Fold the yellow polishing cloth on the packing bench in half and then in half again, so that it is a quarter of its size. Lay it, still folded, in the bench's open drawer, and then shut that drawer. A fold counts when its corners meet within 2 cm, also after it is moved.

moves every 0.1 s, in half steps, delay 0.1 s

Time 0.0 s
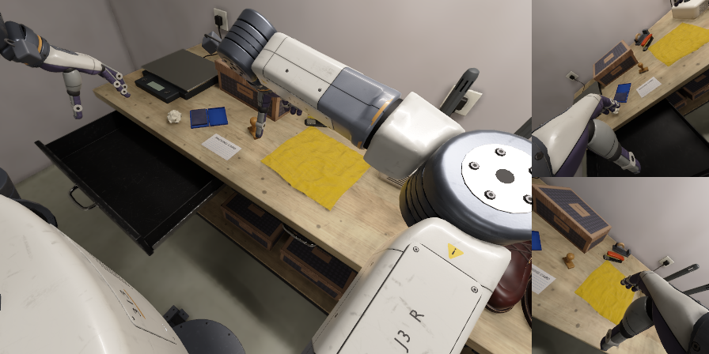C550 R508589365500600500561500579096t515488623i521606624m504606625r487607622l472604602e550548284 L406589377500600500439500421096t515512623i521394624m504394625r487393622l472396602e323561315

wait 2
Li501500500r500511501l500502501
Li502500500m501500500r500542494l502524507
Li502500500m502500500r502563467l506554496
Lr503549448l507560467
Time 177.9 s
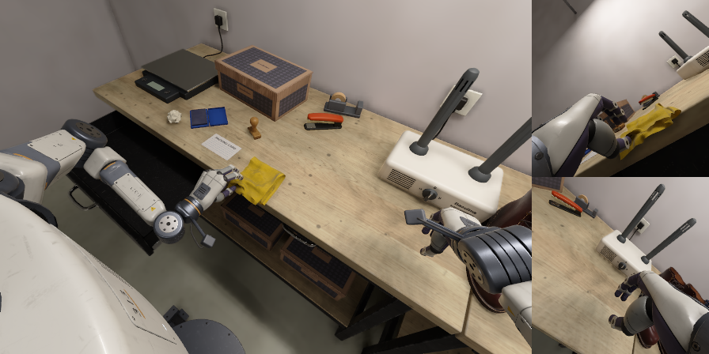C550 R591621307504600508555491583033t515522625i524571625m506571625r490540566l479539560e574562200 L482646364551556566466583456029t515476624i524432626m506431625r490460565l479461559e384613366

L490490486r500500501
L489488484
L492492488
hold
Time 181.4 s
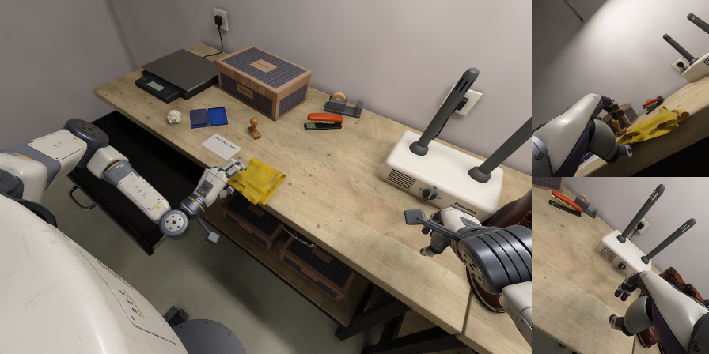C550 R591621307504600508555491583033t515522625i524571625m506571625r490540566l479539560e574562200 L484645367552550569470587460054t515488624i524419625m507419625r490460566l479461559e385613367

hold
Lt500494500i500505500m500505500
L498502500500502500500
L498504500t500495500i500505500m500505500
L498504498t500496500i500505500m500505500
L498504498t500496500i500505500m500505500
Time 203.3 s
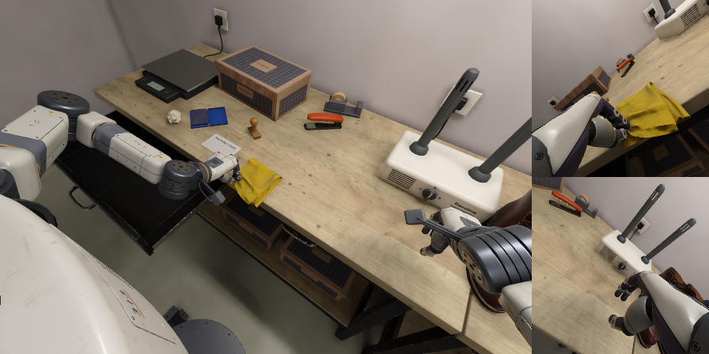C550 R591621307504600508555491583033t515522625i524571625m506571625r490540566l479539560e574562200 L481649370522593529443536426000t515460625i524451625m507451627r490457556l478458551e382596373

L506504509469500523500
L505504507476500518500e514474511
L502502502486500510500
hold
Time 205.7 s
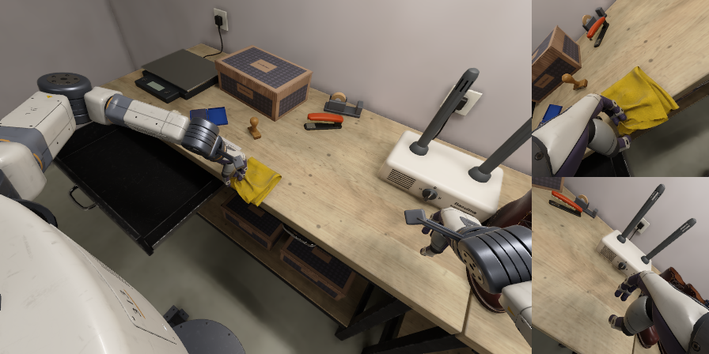C550 R591621307504600508555491583033t515522625i524571625m506571625r490540566l479539560e574562200 L480649369490599487440483422027t515473625i524431625m506432626r490459565l479461559e389586376

Li500501500
hold
L500492498
L500480498502500498500
L504472499507500495500
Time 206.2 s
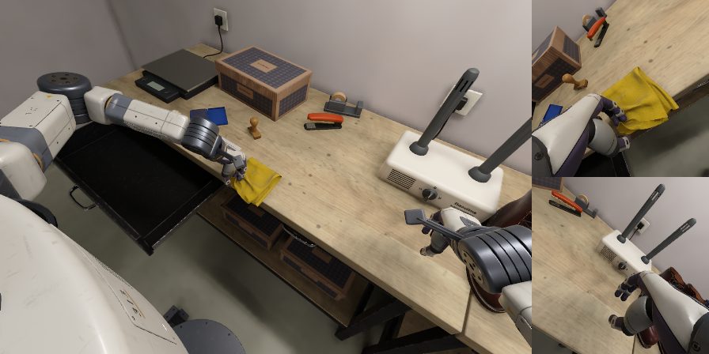C550 R591621307504600508555491583033t515522625i524571625m506571625r490540566l479539560e574562200 L480648368490599487440483422026t515474625i524433625m506433626r490459565l479461559e389586376

L514470501514500490500e504486503
L524474500517502487500
L534482502519502485500
L535490500519500487500
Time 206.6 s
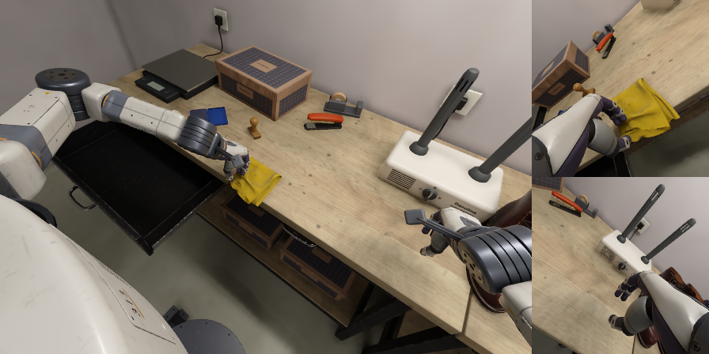C550 R591621307504600508555491583033t515522625i524571625m506571625r490540566l479539560e574562200 L483642369497600496439496421026t515473625i524433625m506433626r490459565l479461559e389584377

L530492501516500489500
L522494502510500492500
L510498502505500495500
hold
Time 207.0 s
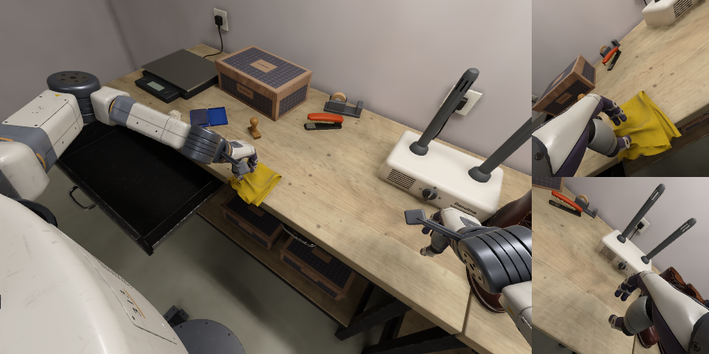C550 R591621307504600508555491583033t515522625i524571625m506571625r490540566l479539560e574562200 L489641370505600506439507421026t515473625i524433625m506433626r490459565l479461559e394586377

L500500500
hold
L500500498
L497502491509500494500
L497504483519500487500
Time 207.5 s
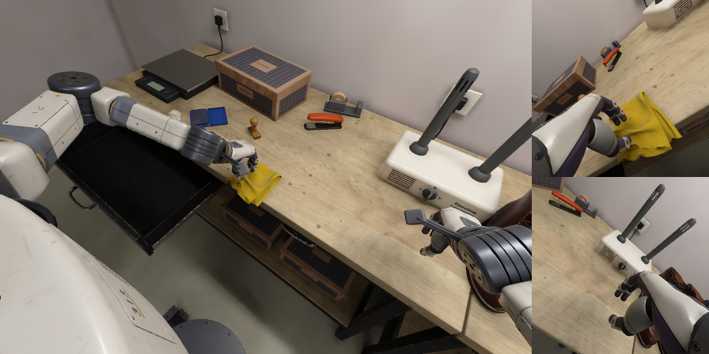C550 R591621307504600508555491583033t515522625i524571625m506571625r490540566l479539560e574562200 L490641369506600507439509421026t515473625i524433625m506433626r490459565l479461559e394586377

L494506477526500482500
L493504472528500479500
L493506470528500479500e503530494
L495506473528500479500e509532494
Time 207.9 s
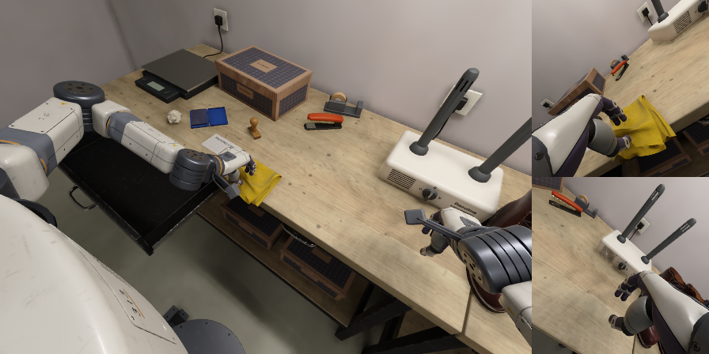C550 R591621307504600508555491583033t515522625i524571625m506571625r490540566l479539560e574562200 L489641365519595525442531425026t515473625i524433625m506433626r490459565l479461559e393591376

L497508473529500477500e510538492
L497510473529500477500
L496510475528500479500
L496512475528500479500
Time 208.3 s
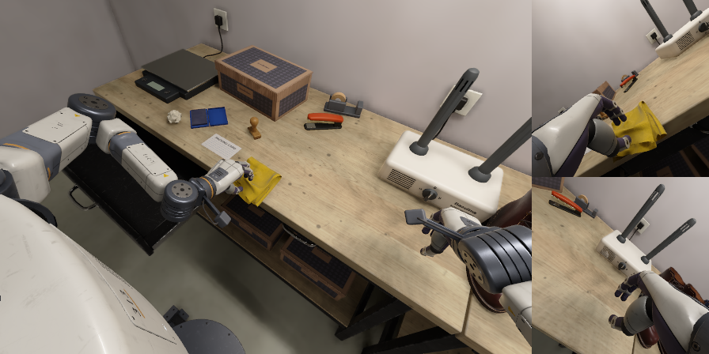C550 R591621307504600508555491583033t515522625i524571625m506571625r490540566l479539560e574562200 L488643360533584544449555434026t515473625i524433625m506433626r490459565l479461559e395599374

L498514477529500477500
L498518477529500477500e523540486
L499518482526500480500e523538484
L501516484523500484500e512542480
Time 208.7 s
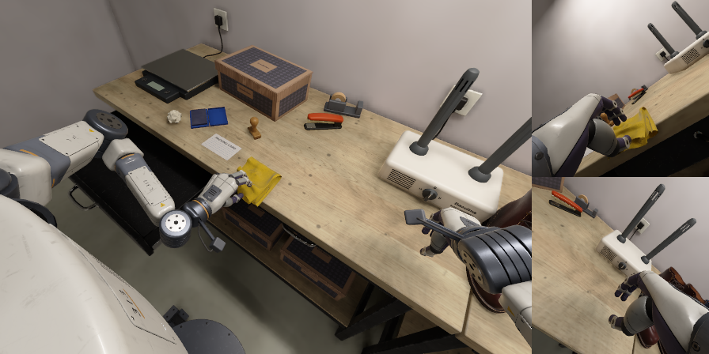C550 R591621307504600508555491583033t515522625i524571625m506571625r490540566l479539560e574562200 L488645356545567559459575447026t515473625i524433625m506433626r490459565l479461559e398608371

L500514488516500489500e500538480
L500512490510500492500e497528483
Le497516491
hold
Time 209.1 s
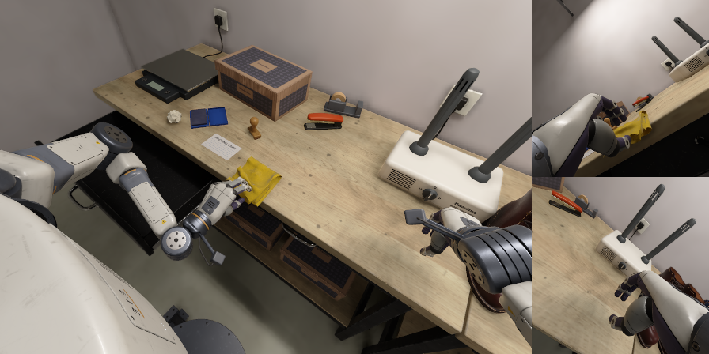C550 R591621307504600508555491583033t515522625i524571625m506571625r490540566l479539560e574562200 L488648353550556566466583455026t515473625i524433625m506433626r490459565l479461559e399616367

hold
hold
hold
L501506504
L502510511
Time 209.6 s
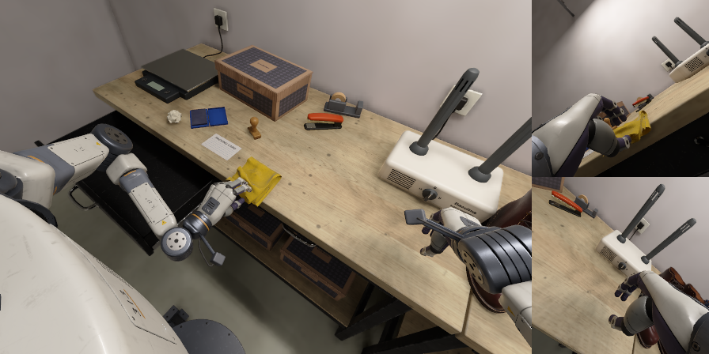C550 R591621307504600508555491583033t515522625i524571625m506571625r490540566l479539560e574562200 L489648354550556566466583455026t515473625i524433625m506433626r490459565l479461559e399617367

L504510513
L504506513
L506502513
L508500514
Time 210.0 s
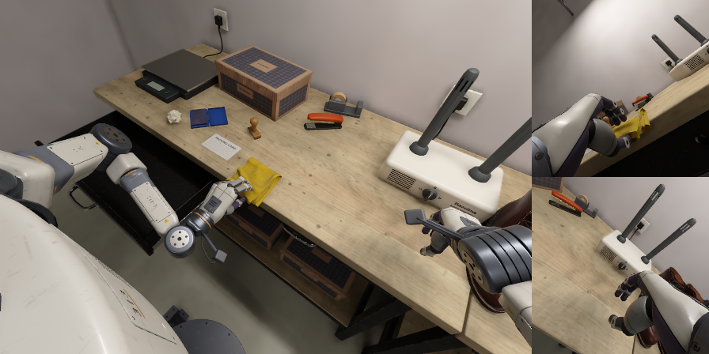C550 R591621307504600508555491583033t515522625i524571625m506571625r490540566l479539560e574562200 L489650356550556566466583455026t515473625i524433625m506433626r490459565l479461559e399616367

L510498514
L508498514
L506496511
L504492509
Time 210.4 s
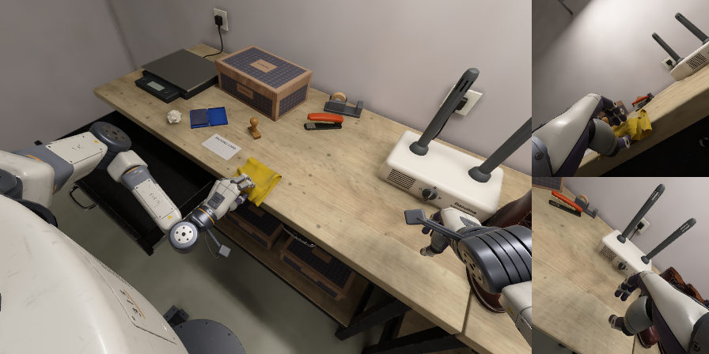C550 R591621307504600508555491583033t515522625i524571625m506571625r490540566l479539560e574562200 L491649359550556566466583455026t515474625i524433625m506433626r490459565l479461559e399615367

L501488508502500500500
L498486510
L496486509
L497488508e497486506
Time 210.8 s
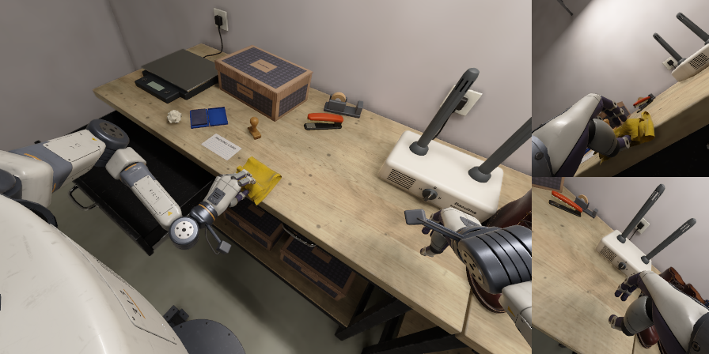C550 R591621307504600508555491583033t515522625i524571625m506571625r490540566l479539560e574562200 L491647361550556566466583456026t515474625i524433625m506433626r490459565l479461559e398614368

L497492504
hold
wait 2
L498500498498500500500
L497500495
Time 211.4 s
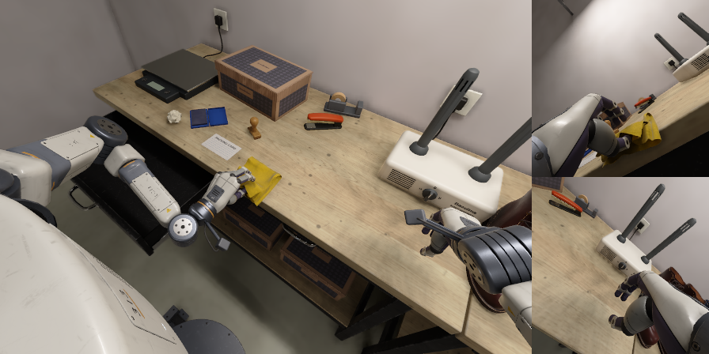C550 R591621307504600508555491583033t515522625i524571625m506571625r490540566l479539560e574562200 L491645362550556566466583456026t515474625i524433625m506433626r490459565l479461559e397612369

L495498495498500502500
L492498497498500502500
L494496499498500502500
L494496499498500502500
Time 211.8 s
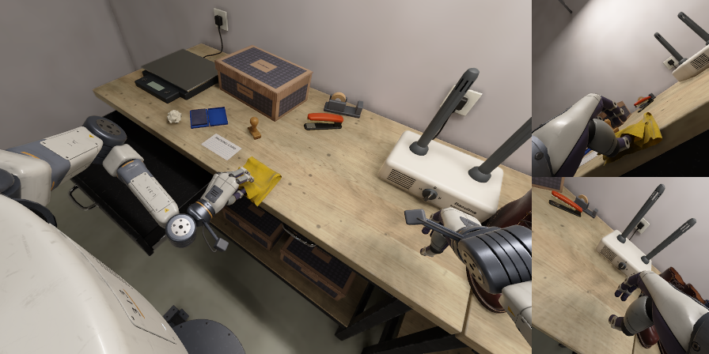C550 R591621307504600508555491583033t515522625i524571625m506571625r490540566l479539560e574562200 L490645361550557565465582454026t515474625i524433625m506433626r490459565l479461559e396612369

hold
hold
hold
hold
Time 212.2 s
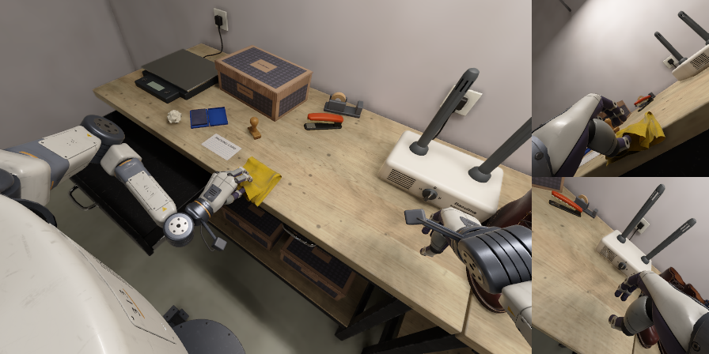C550 R591621307504600508555491583033t515522625i524571625m506571625r490540566l479539560e574562200 L489645360549558564465581454026t515474625i524433625m506433626r490459565l479461559e395611369

hold
hold
L501498504
L501498508498500500500
L499500514498500502500
